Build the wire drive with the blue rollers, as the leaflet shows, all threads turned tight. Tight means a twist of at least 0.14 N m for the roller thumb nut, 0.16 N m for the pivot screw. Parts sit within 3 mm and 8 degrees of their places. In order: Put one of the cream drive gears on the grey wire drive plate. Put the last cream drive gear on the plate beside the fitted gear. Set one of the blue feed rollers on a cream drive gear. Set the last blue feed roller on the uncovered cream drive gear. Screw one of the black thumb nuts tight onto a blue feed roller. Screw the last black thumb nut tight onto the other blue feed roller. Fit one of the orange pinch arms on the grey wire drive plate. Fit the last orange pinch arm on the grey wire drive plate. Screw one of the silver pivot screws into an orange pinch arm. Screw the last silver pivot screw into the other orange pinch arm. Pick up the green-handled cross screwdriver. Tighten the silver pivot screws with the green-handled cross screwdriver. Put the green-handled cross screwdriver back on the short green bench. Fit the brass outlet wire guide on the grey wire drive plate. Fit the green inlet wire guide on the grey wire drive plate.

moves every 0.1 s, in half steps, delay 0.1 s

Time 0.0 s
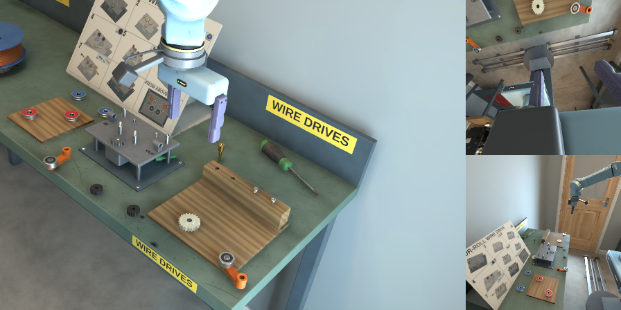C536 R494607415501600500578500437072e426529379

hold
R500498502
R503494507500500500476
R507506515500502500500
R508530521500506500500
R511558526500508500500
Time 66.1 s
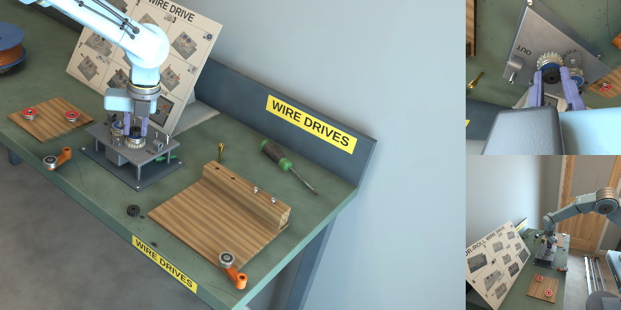C536 R474657475499600500400499502024e413566440

R495504487496620499500e455536531
R494502489496616499500e455540531
R494502491497602496500
R497502493497580496500
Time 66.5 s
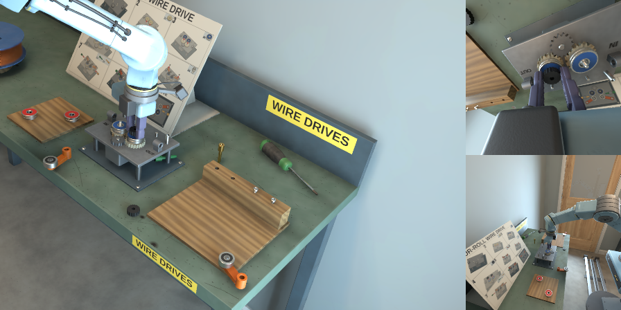C536 R472657472498600500439499579024e404573446

R499502494498550498500
R501502496498520498500
hold
hold
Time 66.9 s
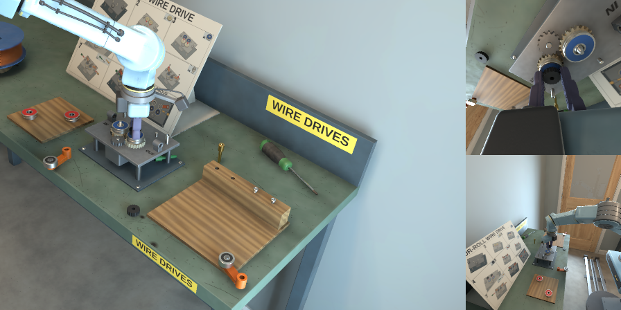C536 R471657472499600500474499597024e400577448

R500500500500500500500
hold
hold
hold
R500500500500500500500
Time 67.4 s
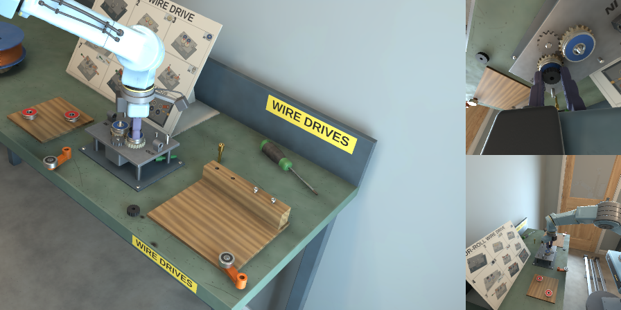C536 R471657472499600500475499597024e400577448

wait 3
R500500500500500500510
R500500500500500500508
hold
hold
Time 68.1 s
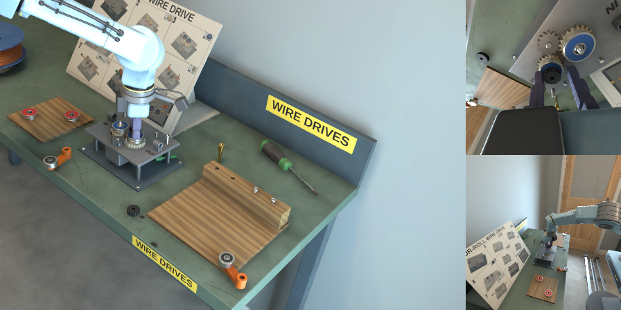C536 R471657472499600500475499597033e400577448

R500500500500496500500
R506502497498472500500
R511502496498444500500
R514502499500418502500
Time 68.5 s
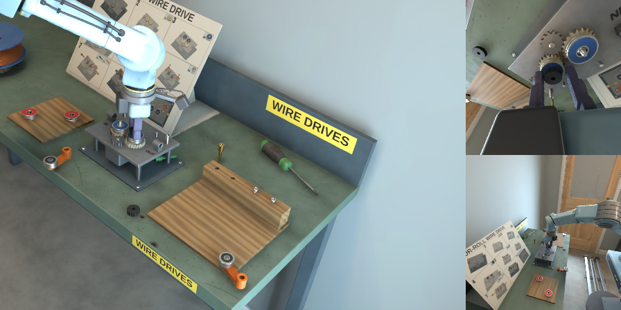C536 R472658472499600499462500592032e401576448

R511500506502398502500
R510500512502388502500
R507500515502386502500
R505500515502388502500
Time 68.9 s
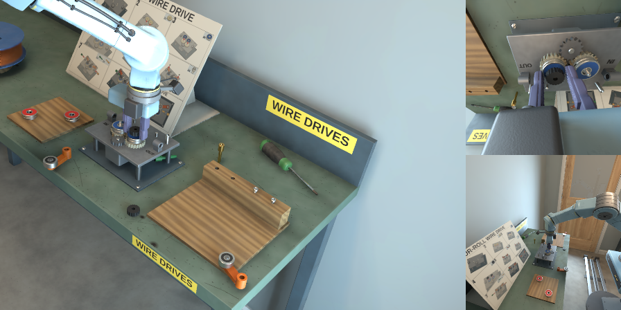C536 R474658473499600499408499540032e409570443

R501500516502386502500
R497500515502386502500
R495500515500386502500
R490498514500386502500
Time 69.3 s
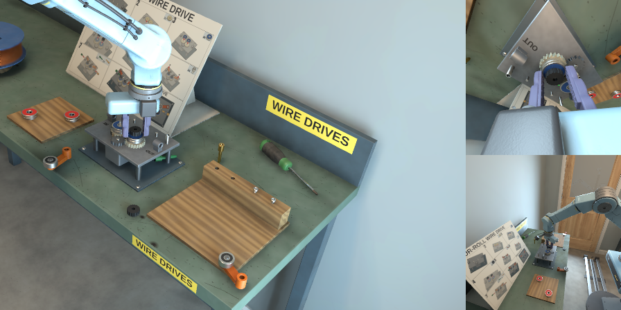C536 R474658476499600500410499457032e417565438

R488500512502388502500
R487498508502388502500
R485500505502386502500
R484500501502386502500
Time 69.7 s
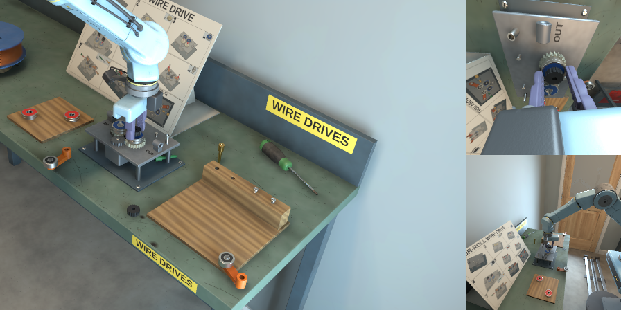C536 R472658479499600499473499404032e423562433

R486498499502388502500
R485500495500388502500
R486500492500388502500
R488500490502386502500
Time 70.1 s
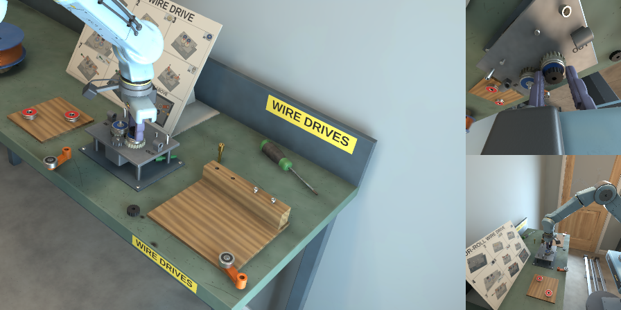C536 R469658478499600499554500416032e429559428

R490500488502386502500
R493500487502388502500
R497498484502386502500
R501498484502388502500
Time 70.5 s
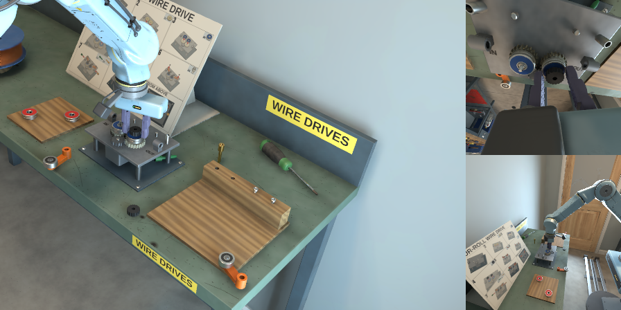C536 R467658475498600499599501487032e435557421

R503500485504390501500
R504500487502404502500
R506500491502426500500
R506500499502456500500
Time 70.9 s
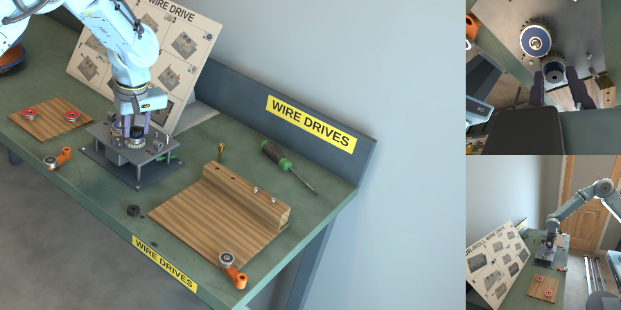C536 R468658472499600499581502558032e443556415

R505500503500484500468
R503500504
hold
hold
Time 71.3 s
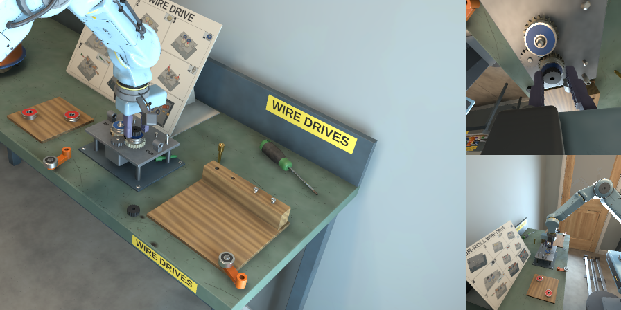C536 R468658473499600499573501569032e444557414

hold
hold
hold
hold
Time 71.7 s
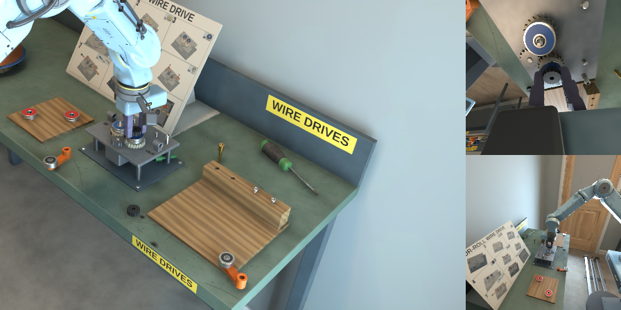C536 R469658473499600499573501568024e444557414

R500500500500504500500
R498500500500526500500
R497500505500554500500
R495500507498584500500
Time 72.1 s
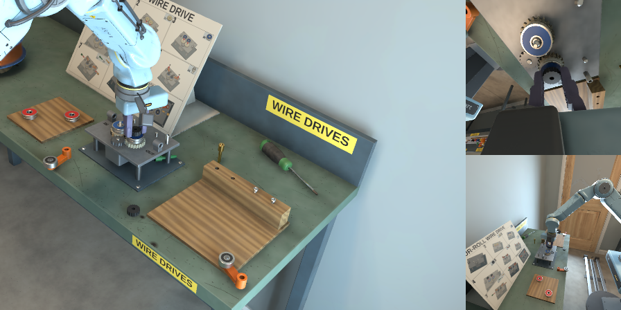C536 R468658473499600500581501558024e444556414

R496502509498606498500
R498502511498614498500
R500502512496614501500
R502502510496614501500
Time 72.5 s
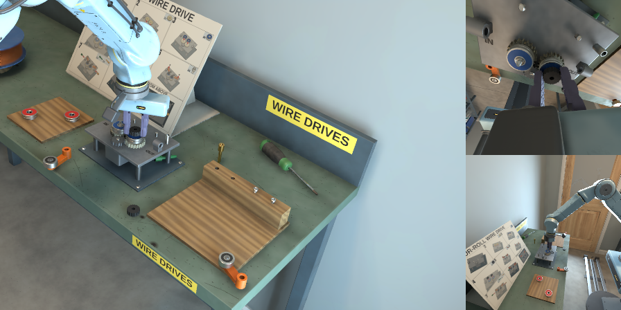C536 R468658475499600500599501484024e437556419

R506502509498616498500
R508502509498616498500
R509502506496614499500
R511502504496616499500
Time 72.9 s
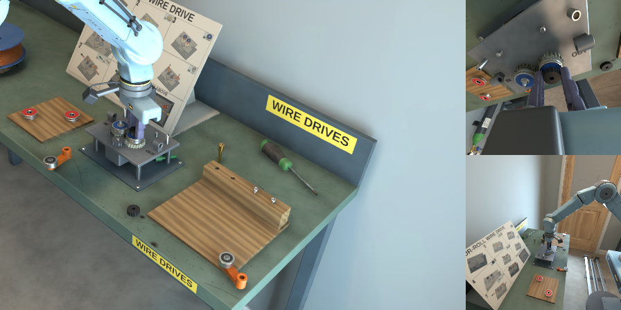C536 R469658477499600500552500414024e430558426

R513502502498614498500
R512504498498616498500
R511504496498612498500
R509504494496596499500
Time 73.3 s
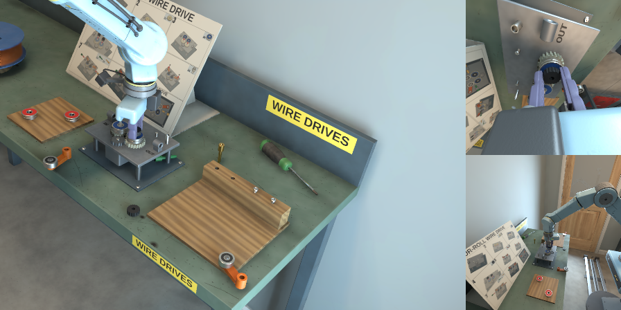C536 R472658478499600500468500405024e424560431

R507502495496578499500
R505502495498566500500
R505502495498554500500
R505502495498550500500
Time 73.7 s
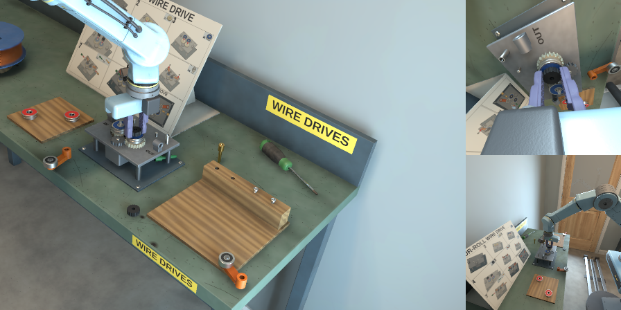C536 R473658477499600500422499437024e420563435

R503502495498550498500
R503502495498550498500
R503502493498550500500
R503502493500550500500
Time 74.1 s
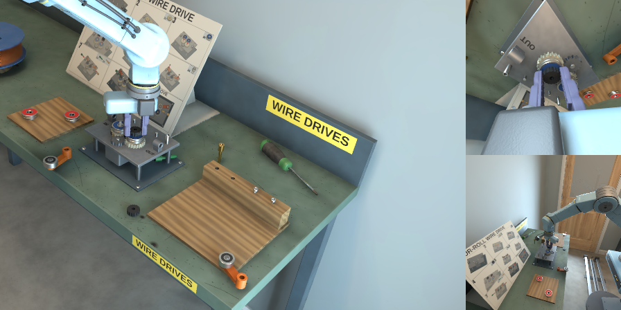C536 R474658476499600499405499470024e416565438

R503502493500550500500
R503502495500538500500
R502502498498526498500
R500500502500488500500
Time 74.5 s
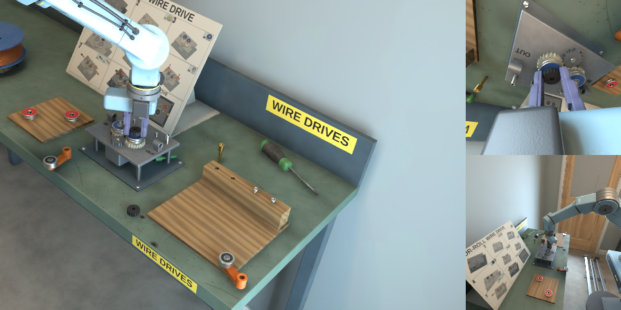C536 R474658475498600500400498501024e414566440

hold
hold
hold
hold
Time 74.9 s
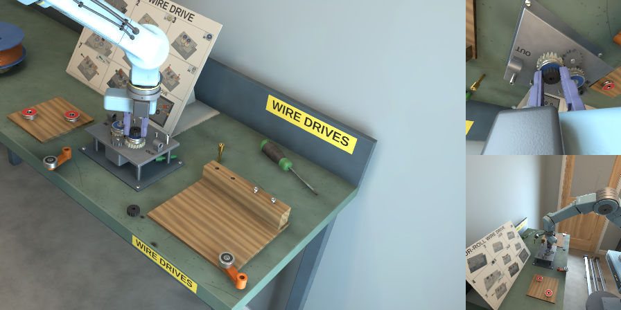C536 R474658475499600500400499495024e414566439

R502500500500504500500
R502500498500510500500
R502500498500514500500
R502500498500516500500
R500500500500512500500
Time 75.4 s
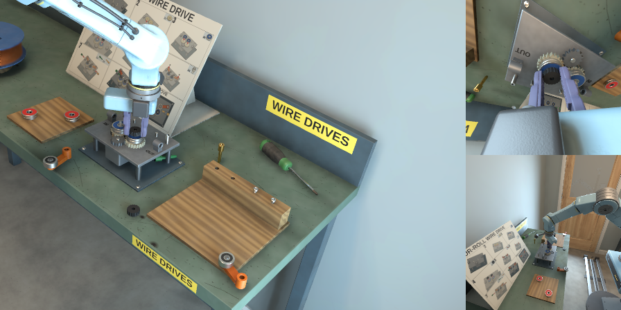C536 R474658475499600500400499499024e414566440

hold
hold
R502500500500502500510
R502500500500502500507
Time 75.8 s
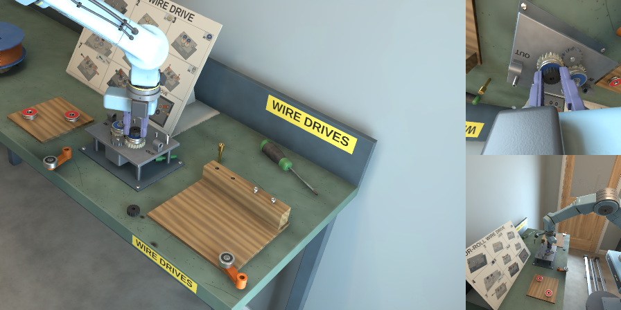C536 R474658475499600500400499504024e413566440

hold
hold
hold
hold
R502486498500498500500
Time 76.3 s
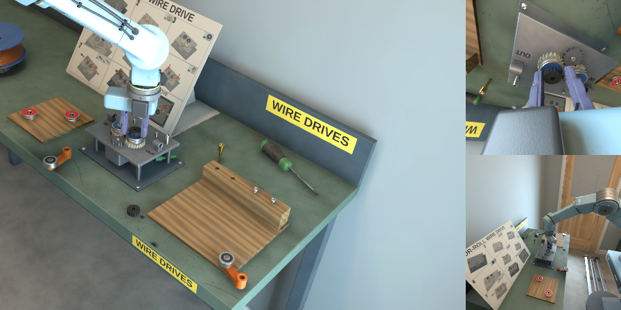C536 R474658475499600500400499505031e413566440

R503470495500492500500
R503468481500476500500
R504478465500456500500
R506494446502436502500
